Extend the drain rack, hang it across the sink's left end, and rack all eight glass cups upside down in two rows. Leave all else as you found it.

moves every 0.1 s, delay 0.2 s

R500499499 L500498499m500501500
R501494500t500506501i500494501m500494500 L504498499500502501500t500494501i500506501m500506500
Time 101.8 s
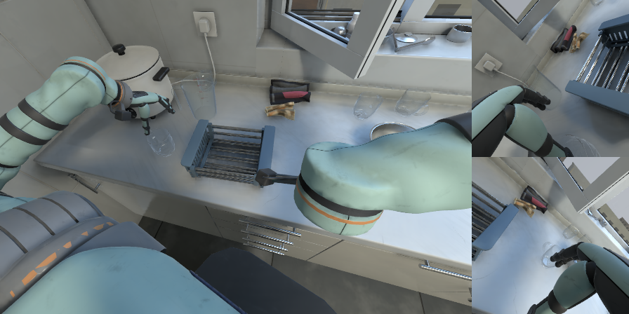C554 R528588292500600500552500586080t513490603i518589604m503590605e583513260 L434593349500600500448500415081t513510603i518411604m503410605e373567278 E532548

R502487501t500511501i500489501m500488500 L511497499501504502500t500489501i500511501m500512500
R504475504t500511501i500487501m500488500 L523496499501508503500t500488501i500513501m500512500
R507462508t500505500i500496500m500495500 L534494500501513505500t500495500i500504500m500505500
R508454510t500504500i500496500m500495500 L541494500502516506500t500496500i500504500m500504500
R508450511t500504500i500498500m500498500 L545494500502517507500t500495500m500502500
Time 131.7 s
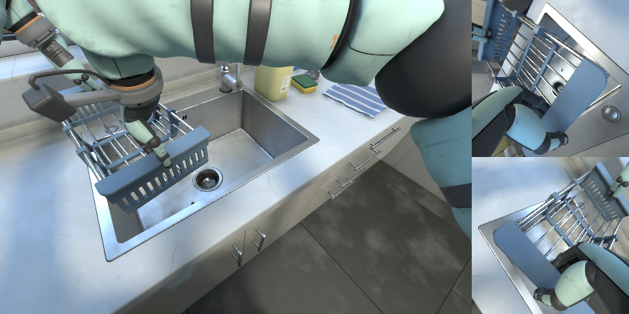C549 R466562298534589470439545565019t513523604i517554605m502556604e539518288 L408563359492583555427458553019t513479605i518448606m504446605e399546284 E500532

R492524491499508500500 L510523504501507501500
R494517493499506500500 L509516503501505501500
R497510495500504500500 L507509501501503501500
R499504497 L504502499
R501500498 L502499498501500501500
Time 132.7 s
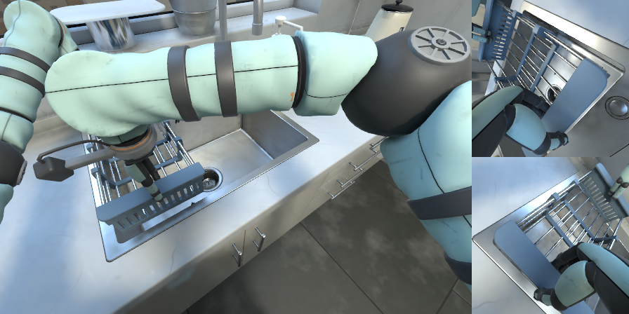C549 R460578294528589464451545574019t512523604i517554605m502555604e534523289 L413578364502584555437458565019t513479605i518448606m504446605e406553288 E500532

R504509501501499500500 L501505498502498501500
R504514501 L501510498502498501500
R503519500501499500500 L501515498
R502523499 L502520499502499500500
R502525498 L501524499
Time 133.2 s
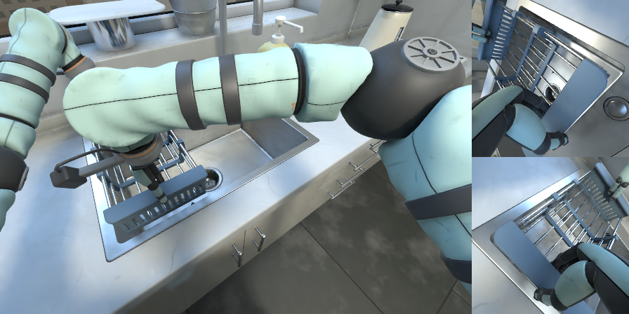C549 R461582295528590466450544575019t512523604i517554605m502555604e535526290 L413582364500583556436457564020t513479605i518448606m504446605e405556287 E500532

R502525498 L500524499502499501500
R502522497 L500521500
R502519496 L500518500
R502514495 L500513499
R502509496 L499509499
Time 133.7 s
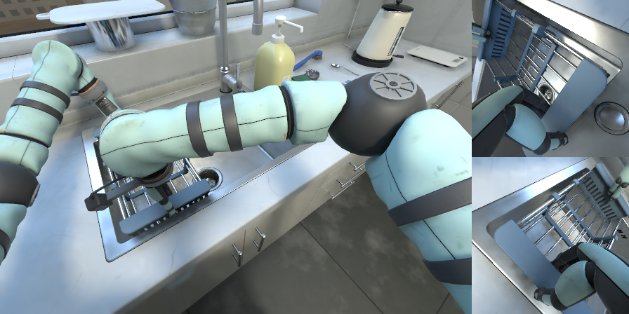C549 R461596295528590467450543575019t512524604i517555605m502556604e535534292 L413595364500582557436456563020t513479605i518448606m504446605e404564285 E500532

R502506497 L500504499
R502505497t502525490i500480492m500494498 L500502499t503473490i499519492m500508497
Rt501509498i500493499m500498500 Lt501490498i499507498m500503499
Rt501500500i500501500m500501500 Lt500501500i499500500m500499500
Rt501499500i500501500m500502500 Li498499500m500498500
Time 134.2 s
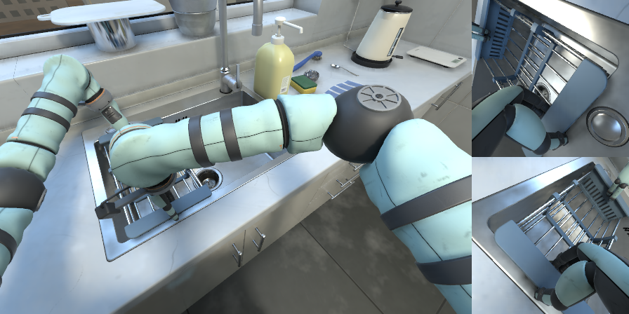C549 R461601295528590467450543575019t512523604i517555605m502556604e534537292 L413601365500582557436456563020t513479605i519448606m504446605e405567285 E500532

Rt501499500i500501500m500503500 Lt500501500i500499500m500497500
Rt501498500i500501500m500503500 Lt500501499i500498499m500497500
Rt501495500i500504499m500506500 Lt500504499i500493499m500494500
Rt501489500i500511499m501511500 Lt501509499i500486499m500490500
Rt502488500i501514499m501511501 Lt501513500i500485500m500488501
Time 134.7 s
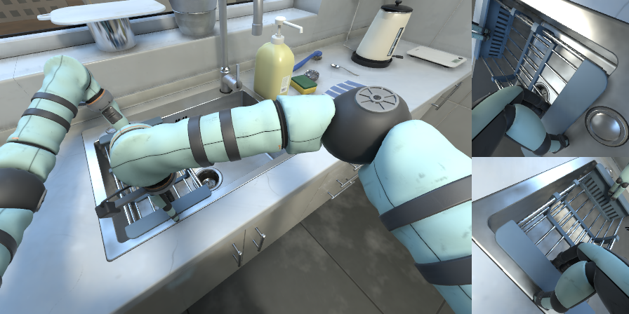C549 R461601295529590466450544574027t511519604i517559606m502559605e534538292 L413601365499581558436455562025t512482605i518445606m504443605e405567285 E500532

Rt502488500i501508500m501506501 Lt500508500i500491500m500492500
Ri501502500 Lt500502500i500497500
Rt500500501
Rt499504500
hold
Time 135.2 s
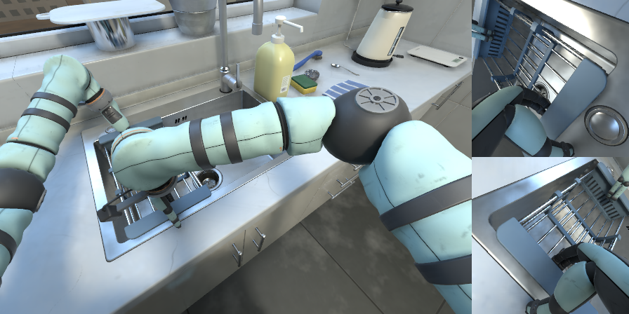C549 R461602294528590466450544575053t513505604i518571605m503570606e534538292 L413601365499581558436455562050t513493604i518430605m504431605e405567285 E500532

hold
Rt500501500
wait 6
R502499500 L502497497
hold
hold
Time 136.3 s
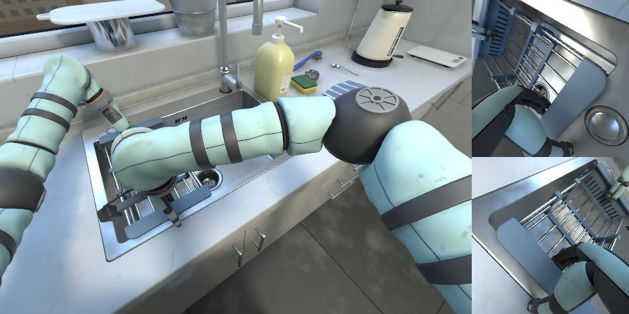C549 R461602294528590467450544575048t513509604i518570605m503570606e535538292 L413601365499581558436455562049t513492604i518430605m504431605e405567285 E500532

hold
R499494500 L501494495
R498489502 L501489492
R496481504 L501481489
R495473506 L502473486
R496465505 L502465486499500500500
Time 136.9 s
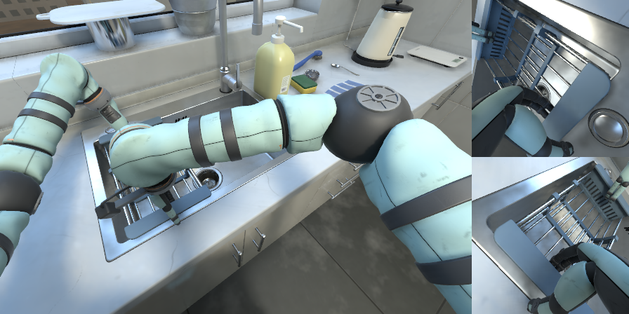C549 R461600295528590467450544575049t513509604i518570605m503570606e534537292 L413599363499581558436455562049t513492604i518430605m504431605e403568284 E500532

R500460504499501501500 L504459488498499499500
R506461504498504503500 L509460486497495498500
R511467504496507505500t500497500i500502500m500502499 L515467481495491497500t500502500i500498500m500497500
R516476506494510507500t500492500i500508500m500508499 L521474474493488496500t500507500i500493500m500492500
R520484508493513509500t500487500i500513500m500513500 L525481468492486495500t500513500i500487500m500487500
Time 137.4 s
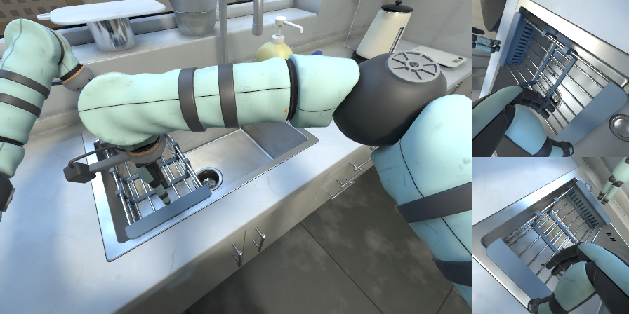C549 R460583298526590465451544575048t513509604i518570605m503570606e535527290 L415582357498583556433457561049t513492604i518430605m504431605e397561282 E500532

R522487508492514510500t500489500 L527485465491484494500t500516499i500484499m500484500
R522488508492514510500i500506500e533507505 L528485465490484494500t500513499m500487500
R522489508492514509500e531510504 L527485465490484494500
R522489508492514509500e533507501 L527485466490484493500
R521488508492514510500e532505499 L527485466490484493500
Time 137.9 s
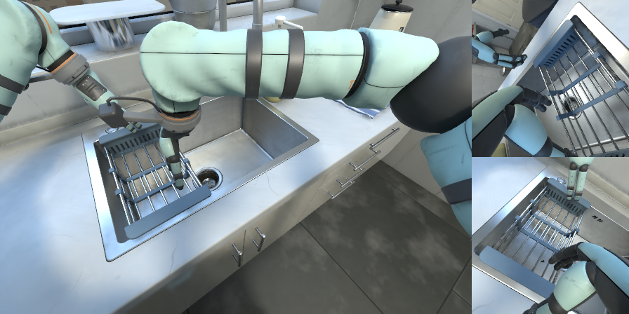C549 R469573302501586450461546580075t512496604i518583605m503583605e552526293 L428571340492590542416471546081t513508604i518413605m503413605e388557276 E500532

R521488508492513510500e531507498 L527485466491484494500
R522488507492513509500e529508497 L527484466491484494500
R522489507492514509500e530507495 L527485466490484494500
R522489507492514510500 L527485466490484494500
R522489507492514510500 L527485466491484493500
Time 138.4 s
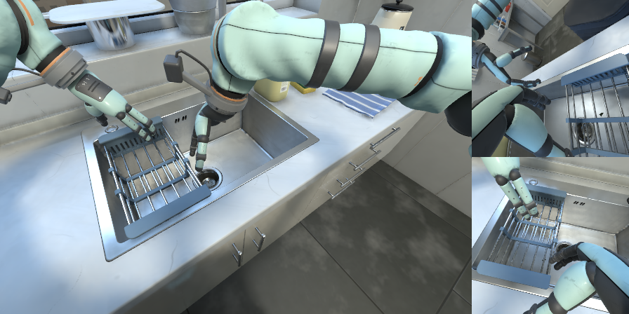C549 R479567307471576441474553581076t512495604i518584605m503583605e570528292 L442564321491597523403486521081t513511603i518411604m503410605e382552270 E500532

R522488507492514509500 L526485467491485494500
R521489507492514509500 L523486470492486494500
R521489507492514510500 L518489477494489495500
R521489506492514510500 L512493485496493497500
R521489507492514510500 L506496492497497498500
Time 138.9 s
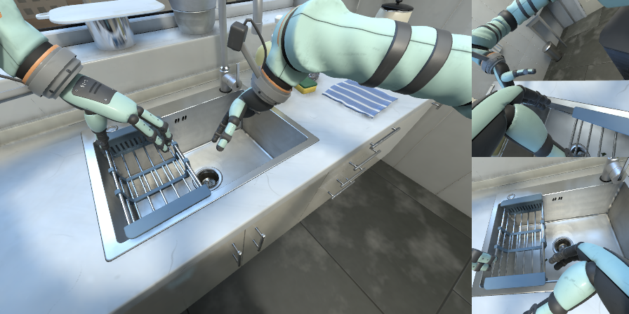C549 R490561311443559443485561578076t512495604i518584605m503583605e586531287 L455557303497600505400497493081t513511603i518411604m503410605e379546267 E500532

R520489506492513509500
R520489506492513509500
R520489506493514510500
R520490506493514510500
R520489505492514510500
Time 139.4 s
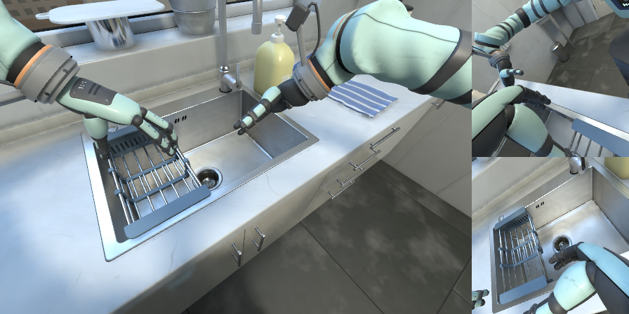C549 R500555316420538454493571571076t512495604i518584605m503583605e600533279 L458556299500600501401500487081t513511603i518411604m503410605e378545266 E500532

R520489505492514510500
R520489505492513509500
R519489506492513509500
R519489505492514510500
R519489505492514510500
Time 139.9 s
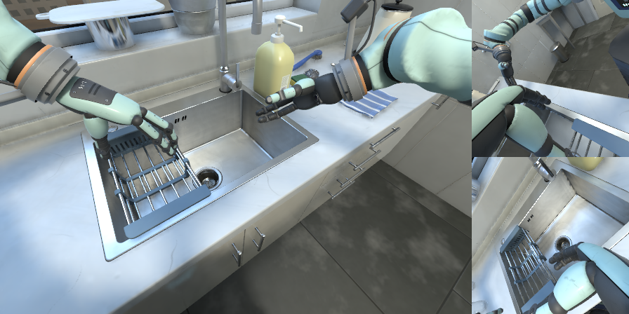C549 R511549320405516474496579561076t512495604i518584605m503583605e610534269 L458556299500600501401500487081t513511603i518411604m503410605e378545267 E500532

R519489505493514509500
R517490505493513509500
R516491504493512509500
R512492503495509507500
R507494501497506504500
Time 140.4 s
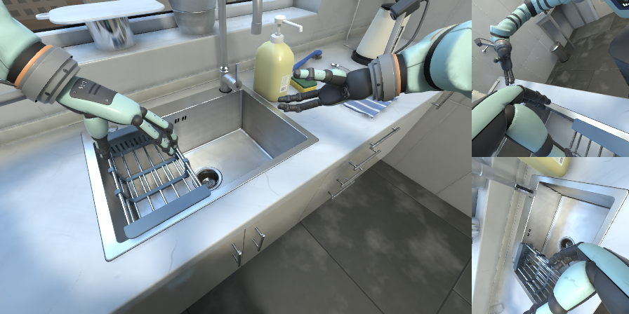C549 R521543325400496499496587550076t512495604i518584605m503583605e617533260 L458556299500600501401500487081t513511603i518411604m503410605e378545267 E500532

R503496500
hold
R500499499
R500499499
hold
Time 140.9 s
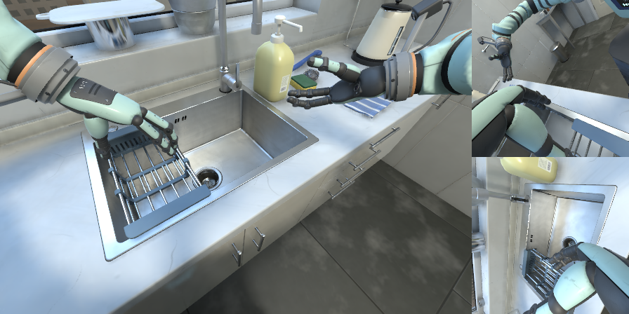C549 R525541326401489509494589545076t512495604i518584605m503583605e619532256 L458556299500600501401500487081t513511603i518411604m503410605e378545267 E500532

hold
R499498499
R498498499 L499499500
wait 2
R500499498
hold
R500495498 L500495498501500500500
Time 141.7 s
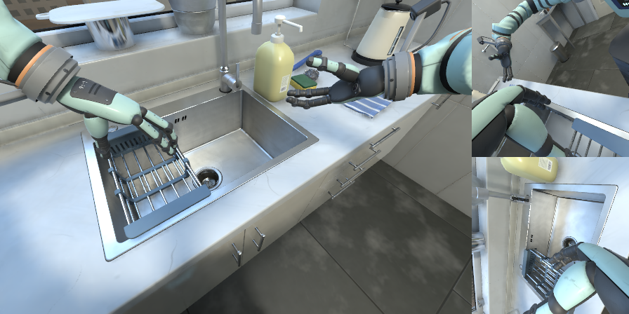C549 R524541326401489509494589545076t512495604i518584605m503583605e619532257 L458556299500600501401500487081t513511603i518411604m503410605e378545267 E500532

R500486497e499498501 L500487497e500483495
R500476496501500500500e498494501 L500478497501500500500e500470490
R500472496e496489501 L500472497e501466490
R500476497e495491503 L500476497e503472494
R500482501e495494504 L500482500e503479496
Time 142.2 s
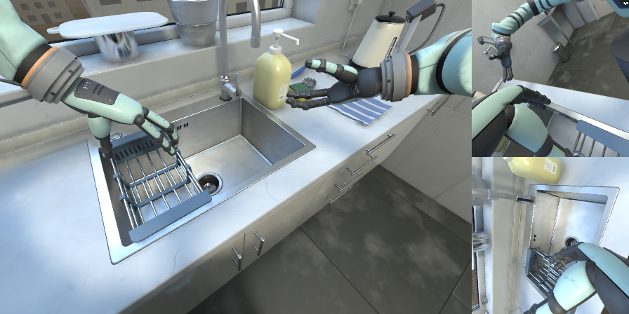C547 R524541329401489509494588546076t512495604i518584605m503583605e619537260 L458556302500600502401500487081t513511603i518411604m503410605e378544268 E500532

R500490504499500500500e495497503 L499489504499500500500e503484496
R499499504 L499498503e502490497
Le501497499
hold
hold
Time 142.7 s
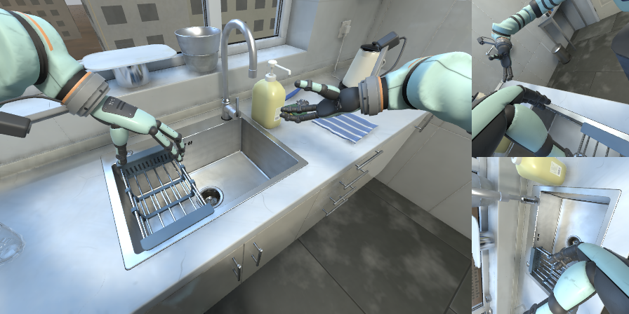C544 R524547337401489509494589545076t512495604i518584605m503583605e617545267 L458562310500600501401500487081t513511603i518411604m503410605e379544271 E500532

hold
B500501500
B497506502
B493514506
R497497497 B489523510
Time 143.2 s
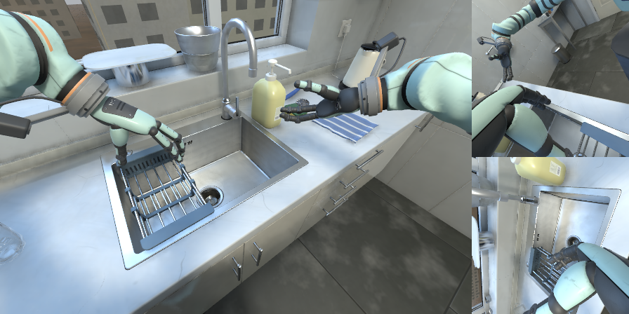C544 R524547337401489509494589545076t512495604i518584605m503583605e617545267 L458561310500600501401500487081t513511603i518411604m503410605e378544271 E500532

B485532513
B482539516
B478546519
B475551522
B473555524
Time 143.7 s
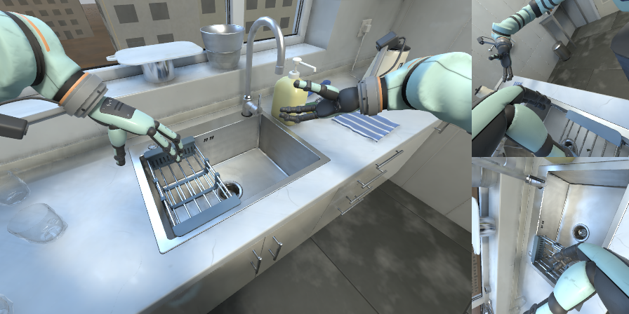C544 R524546336401489509494589545076t512495604i518584605m503583605e619545267 L457561310500600501401500487081t513511603i518411604m503410605e381544272 E500532

B472559525
B471561526
B470561526
B471560526
B472558524
